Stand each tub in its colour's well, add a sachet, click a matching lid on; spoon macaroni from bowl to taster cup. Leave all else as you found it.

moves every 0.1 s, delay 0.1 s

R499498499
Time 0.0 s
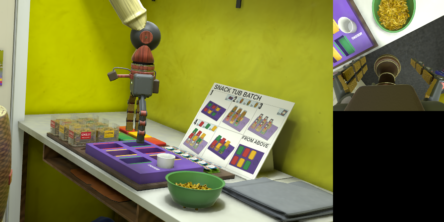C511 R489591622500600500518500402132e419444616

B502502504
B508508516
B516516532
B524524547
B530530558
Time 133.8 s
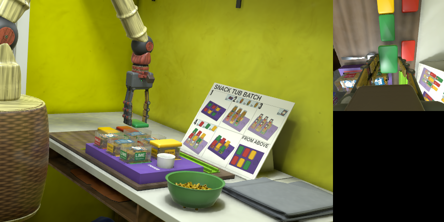C511 R482605759500600501584500554059e431461707

R503491465499518502500
R503497462498519503500
R503497462499520502500
R503497462499520502500
R502497463499519502500
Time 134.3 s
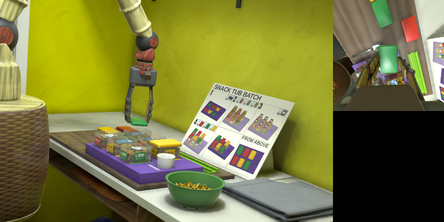C511 R484602742496600500597504524059e431455697

R503497463498519502500
R503498463498519502500
R504498463499519502500
R503499462499519502500
R503498462499520502500
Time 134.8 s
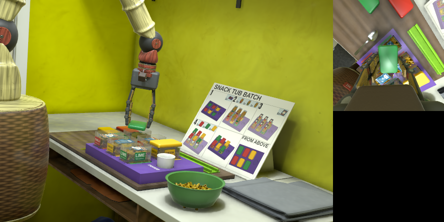C511 R486601723493600501599508490059e433452688

R503498463498520502500
R503498463498519502500
R503498463499519502500
R503497463499519502500
R503497463499519502500
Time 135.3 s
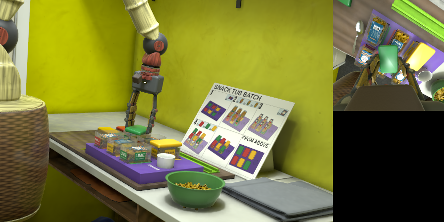C511 R488601705489599503589511456059e435450678

R503498463498519502500
R502499463498519502500
R502498464498519502500
R502497465499519502500
R502497468499517502500
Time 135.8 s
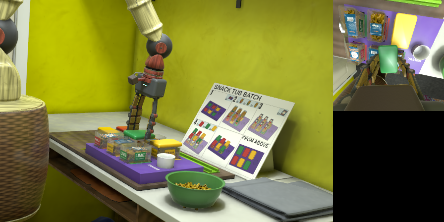C511 R489600686487599505569513429059e436448668

R502498473499514501500
R501499484499508501500
R499499494499503500500
R499499500
hold
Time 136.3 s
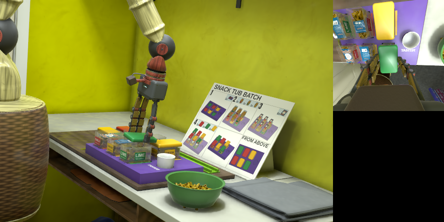C511 R490600677486599506556513418059e437448662

hold
hold
R498498500
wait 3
R497504501
R496509502500501500500
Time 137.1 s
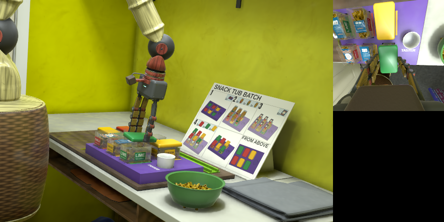C511 R490600677486599506556513418059e437448662

R496511502
R498507501
R497503500
R494500500
R492499501
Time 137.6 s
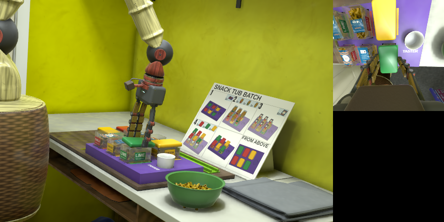C511 R489605678486599506555513418059e439450663

R493498501
R495499501499500498500
R495501500497500496500
R495502500497500494500
R495502500497500494500
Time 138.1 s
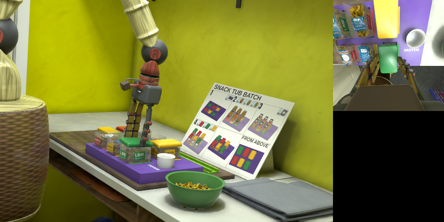C511 R487605678490599505556510418059e437449664

R496503501497500494500
R496503501497500495500
R498505500
R500508499
R501511499500500500500
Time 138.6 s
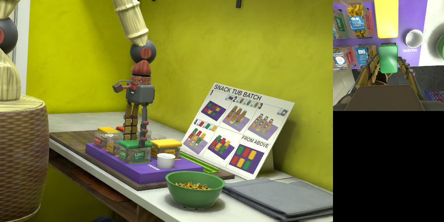C511 R486607678500600500557500418059e433448666

R499512499
R498513500
R499512500
R498507499
R498501499
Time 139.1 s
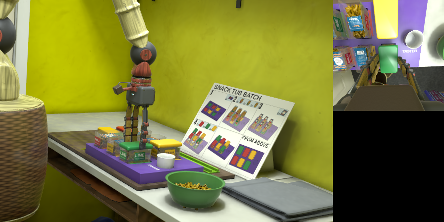C511 R487608678501600500557500418059e435449666

R499495499
R499490499
R498490499
R497493499
hold
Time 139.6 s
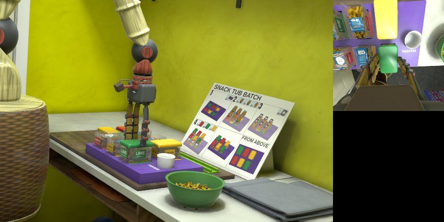C511 R487605678500600500557500418059e433447665

hold
hold
R499504500
R499508500
R499507499
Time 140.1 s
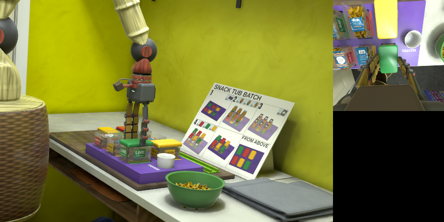C511 R487606678500600500557500418059e433447665

hold
hold
R499499500500500500510
hold
hold
hold
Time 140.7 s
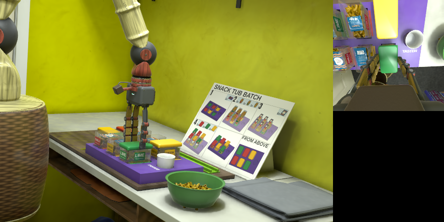C511 R487608678500600500557500418059e434448666

hold
hold
hold
hold
R499496500
R499487501500499500500
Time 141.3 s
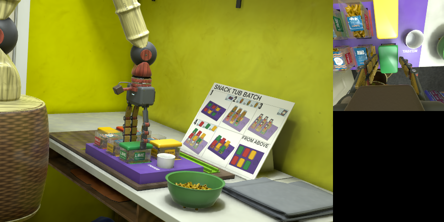C511 R487608678500600500557500418069e434449666

R500477505500497500500
R501475516500492500500
R503481528500487500500
R505491537500483500500
R505498540500481501500
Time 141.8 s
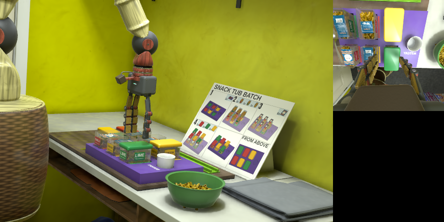C511 R488599684501600500565500424069e429444667

R506501541500480500500
R505501540501480500500
R505500540501481500500
R505500540501481500500
R505500541501480500500
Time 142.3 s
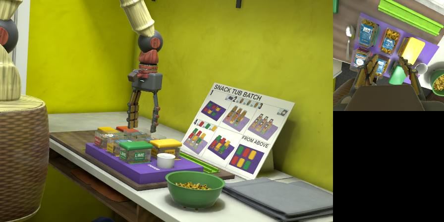C511 R491600705500600499587500450069e432448678

R505501541501480500500
R506500541501480500500
R505500540501480500500
R506500540501481499500
R505500540501481499500
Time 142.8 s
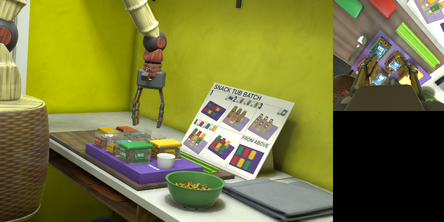C511 R494601727500600499599500483069e435453689

R506500540501481500500
R505500540501480500500
R506501540501480500500
R506501540501480500500
R505505539501481500500
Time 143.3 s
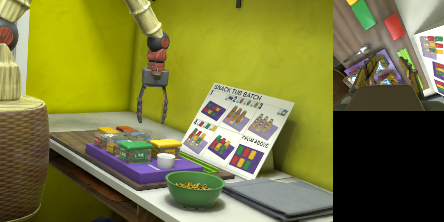C511 R497601748500600499598500518069e437459700

R505510539501481499500
R505522538501481499500
R505531535501483500500
R504531527501487500500
R503523519501491499500
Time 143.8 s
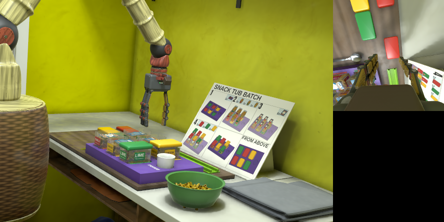C511 R500610768500600499587501549069e441472713

R501510509501495499500
hold
hold
R499499497501500500500
hold
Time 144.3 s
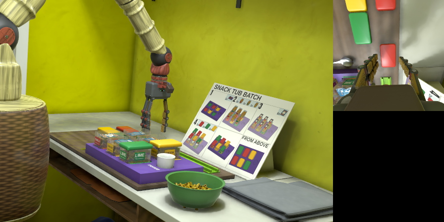C511 R500617774500600500582500557069e443478717

hold
hold
R500498499
R500503499
R500512499
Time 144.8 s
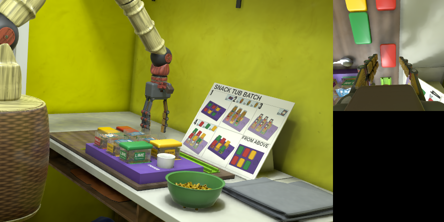C511 R500617774500600500582500557069e443478717

R499520498
R500521498
R500515499501501500477
R500506499
R500500499
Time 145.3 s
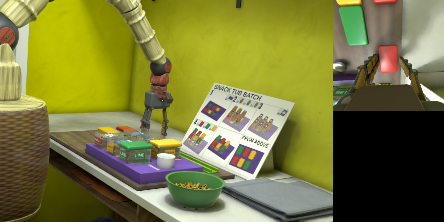C511 R501626774499600500583500556069e445484719

hold
hold
hold
hold
hold
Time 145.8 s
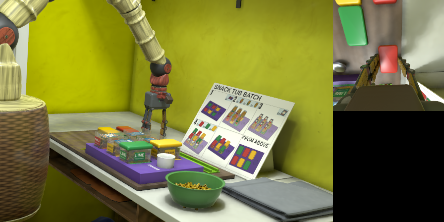C511 R501626774500600501583500556060e445485719

hold
hold
R500498498
hold
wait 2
R499486498
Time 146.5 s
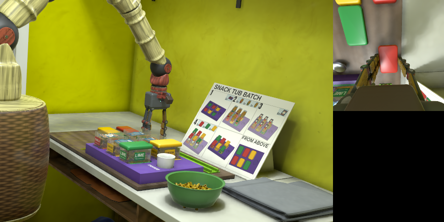C511 R501626773500600501583500556059e446485719

R499473497500501500500
R500458492500505500500
R499454483499510501500
R500457477499515502500
R500466474499518503500
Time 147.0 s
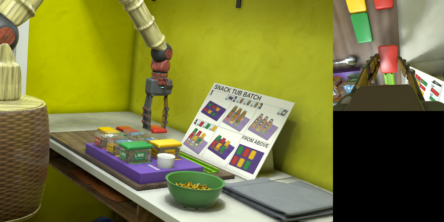C511 R500610769500600501588500548059e442474714

R500477473499519503500
R500484473499519503500
R500491472498519503500
R500494472499519502500
R500496472499519502500
